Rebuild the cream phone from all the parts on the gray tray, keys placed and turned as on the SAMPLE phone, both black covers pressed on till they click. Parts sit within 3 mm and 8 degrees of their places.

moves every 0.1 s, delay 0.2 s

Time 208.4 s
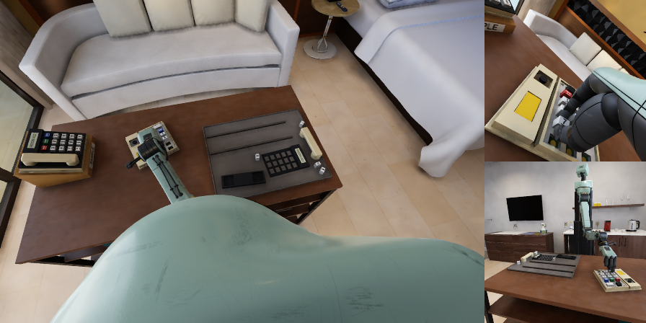C561 R396702383491598520453479586003t520541648i521572650m508555576r487552568e469657278 E480560

R500500501501500499500i500501500
R500497500501500499500t501495501i500502500
R499492500t500491501i499507500m500498503r500498503
R500487500t500491500i499509500m500500505r500499506
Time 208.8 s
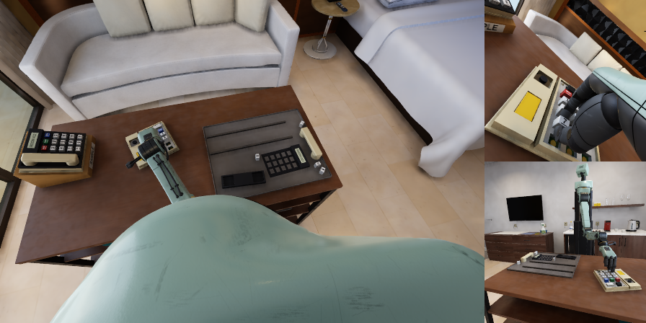C561 R396703383491598519453479586005t520540648i521574650m508555575r487552568e469657278 E480560

R500483500t499494500m500499506r500499506
R502480500500501500500i499503500m500497507r500499507
R507479500500502500500m500498506r500498505
R522482500499506500500t500499500m500499505r500498505
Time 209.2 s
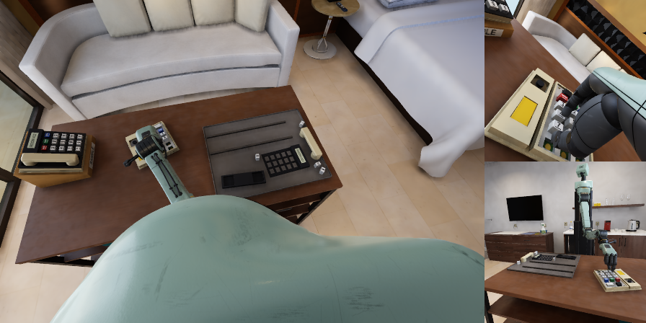C561 R396697383491598520453478586018t520531648i520582650m508554580r487551573e469657279 E480560

R537488500499511500500
R550494499499514499500m500500503
R558498498499516499500m500501502
R561500497499518499500m500501502
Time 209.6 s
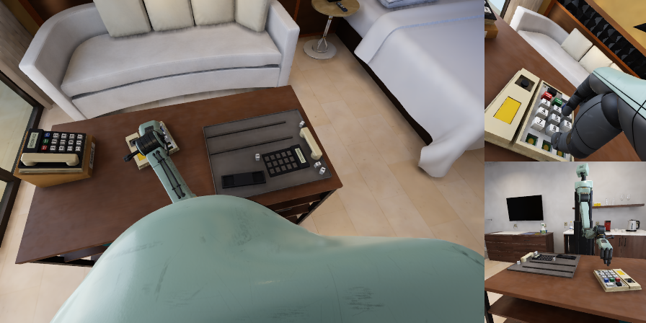C561 R406690383493598520462479590018t519530648i520583650m508551587r487548579e473658276 E480560

R562501495498519499500
R562501493498520499500
R561500493498521499500
R561500492498522499500
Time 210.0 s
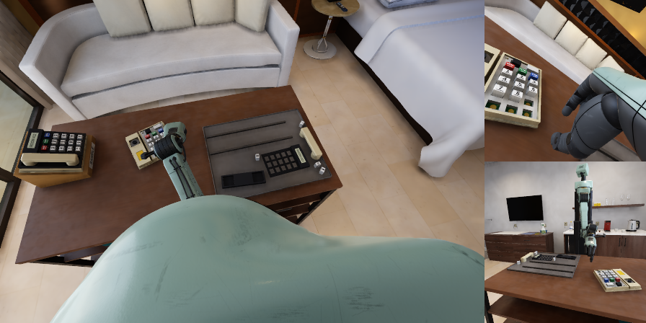C561 R432689381498598519487481597019t519530648i520583650m508552589r487548580e481662268 E480560

R561501491499523499500
R561501490499523499500
R561500489498524500500
R562500489498525500500
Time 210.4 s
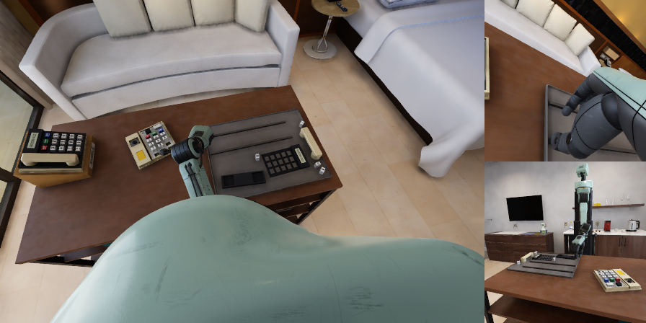C561 R460689376504599516519483597019t519530648i520583650m508552589r487548580e487664261 E480560

R562500489498526499500
R561501489498527500500
R561501489498527500500
R561500490498528500500
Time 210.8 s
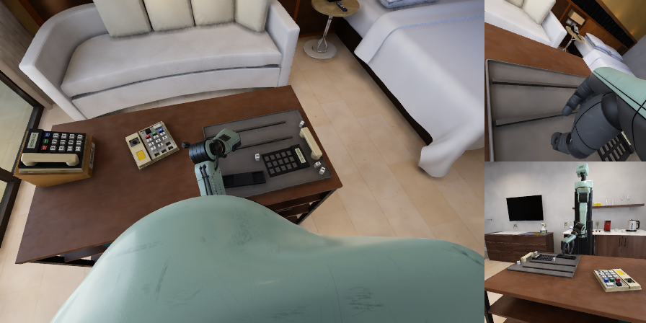C561 R487689371508599512553486583019t519530648i520583650m508552589r487548580e490664257 E480560

R562500491498529500500
R562500492499528500500
R562500492499528500500
R563500492499528501500
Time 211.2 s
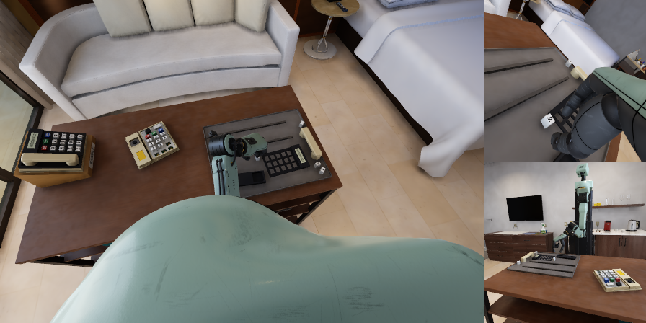C561 R514689366509599506583489554019t519530648i520583650m508552589r487548580e492664261 E480560

R563500493499527501500
R563500493499526500500
R563500493499526500500
R563499493500525501500
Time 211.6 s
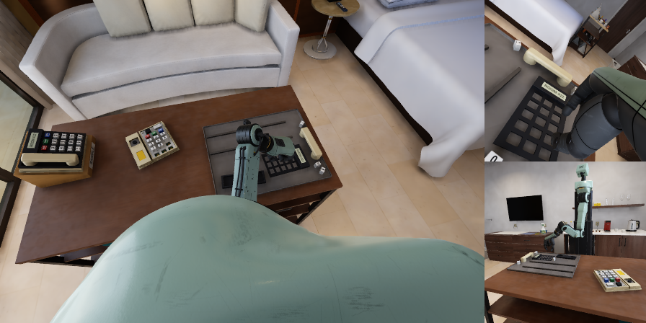C561 R541689361507600502599493515019t519530648i520583650m508552589r487548580e497662271 E480560

R562499492500523500500
R557500492500521500500
R551502493500518500500
R540508494500514500500
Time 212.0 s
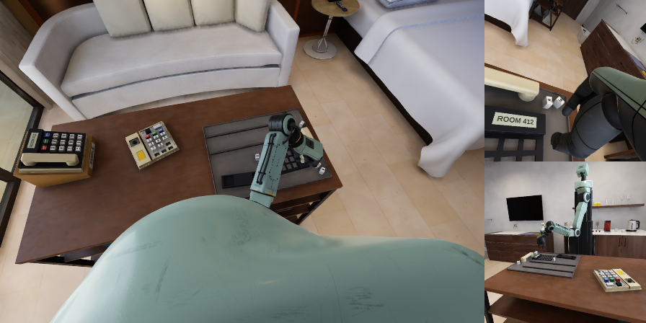C561 R569689357505600499597495478019t519530648i520583650m508552589r487548580e507657283 E480560

R528515495500510499500
R515517498500505499500
R505515499
R501508500
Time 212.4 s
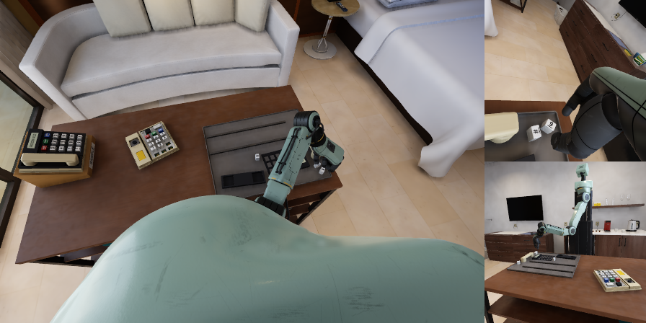C561 R586693354504600498590496457019t519530648i520583650m508552589r487548580e516652289 E480560

hold
hold
R500495500500498500500t500497500i500502500
R500491500500494500500
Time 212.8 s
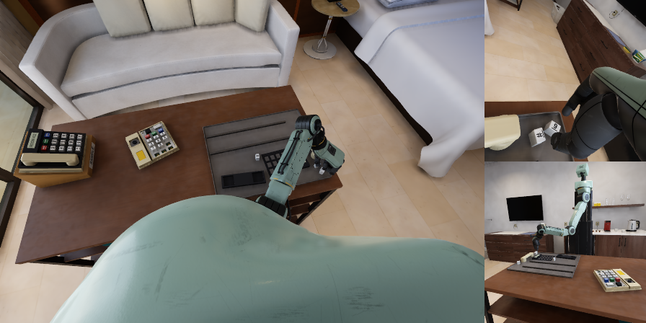C561 R588697354504600498590496456019t519530648i520583650m508552589r487548580e516652289 E480560

R500494500500488500500i500502500
R500498499500483500500
R500500499500478500500
R500500499501474500500
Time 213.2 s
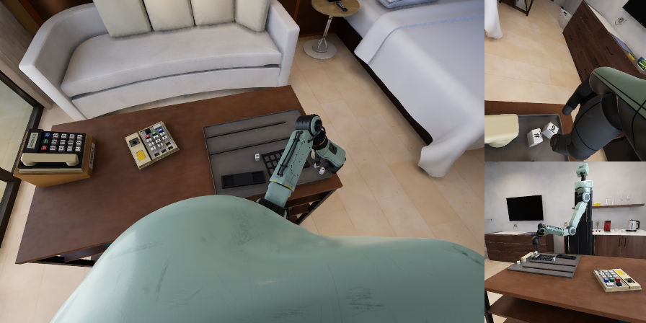C561 R588695354504600498594496465023t519527648i520585650m508552589r487548580e515654287 E480560

R500500500501472500500
R500500500501472499500
R500500499501472499500
R501500499500472500500
